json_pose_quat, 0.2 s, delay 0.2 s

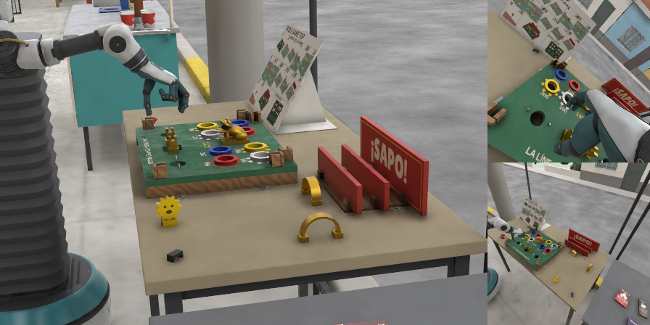R 499 -527 131, 2 1 -100, 100 5 2, 71, tips 15 4 125, 23 90 125, 6 91 125, -10 40 66, -22 39 60. Base. Camera 370 -2446 600, 16 94 -31, 98 -19 -4
{"arm": {"position": [0.499, -0.527, 0.131], "rotation": [0.003, 0.689, 0.725, 0.008], "gripper": 0.071, "thumb": [0.015, 0.004, 0.125], "index": [0.023, 0.090, 0.125], "middle": [0.006, 0.091, 0.125], "ring": [-0.010, 0.040, 0.066], "little": [-0.022, 0.039, 0.060]}, "base": [0.000, 0.000, 0.000]}

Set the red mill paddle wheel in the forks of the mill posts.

{"arm": {"position": [0.485, -0.417, 0.120], "rotation": [0.000, 0.627, 0.779, 0.007], "gripper": 0.053, "thumb": [0.015, 0.014, 0.125], "index": [0.023, 0.080, 0.126], "middle": [0.006, 0.080, 0.125], "ring": [-0.010, 0.040, 0.067], "little": [-0.021, 0.039, 0.060]}}
